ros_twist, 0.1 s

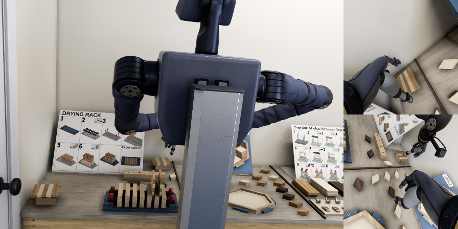R 390 -187 991, 0 0 -100, 73 68 0, 15, tips 15 26 124, 15 68 126, 6 43 74, -10 40 66, -21 39 59. L 592 -1 965, -3 20 -98, -100 -4 3, 96, tips 15 12 123, 24 -106 124, 7 -106 125, -10 -40 66, -21 -39 60. Base. Camera -907 236 1491, 96 -15 -22, -13 -99 9

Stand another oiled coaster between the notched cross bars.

right_twist: {linear: {x: 0.000, y: 0.000, z: 0.000}, angular: {x: 0.00, y: 0.00, z: 0.00}}
right_gripper: {position: 0.015}
right_thumb: {thumb_x: 0.000, thumb_y: 0.000, thumb_z: 0.000}
right_index: {index_x: 0.000, index_y: 0.000, index_z: 0.000}
right_middle: {middle_x: 0.000, middle_y: 0.000, middle_z: 0.000}
right_ring: {ring_x: 0.000, ring_y: 0.000, ring_z: 0.000}
right_little: {little_x: 0.000, little_y: 0.000, little_z: 0.000}
left_twist: {linear: {x: 0.009, y: 0.013, z: -0.115}, angular: {x: 0.00, y: 0.00, z: 0.00}}
left_gripper: {position: 0.096}
left_thumb: {thumb_x: 0.000, thumb_y: 0.000, thumb_z: 0.000}
left_index: {index_x: 0.000, index_y: 0.000, index_z: 0.000}
left_middle: {middle_x: 0.000, middle_y: 0.000, middle_z: 0.000}
left_ring: {ring_x: 0.000, ring_y: 0.000, ring_z: 0.000}
left_little: {little_x: 0.000, little_y: 0.000, little_z: 0.000}
cmd_vel: {linear: {x: 0.000, y: 0.000}, angular: {z: 0.00}}
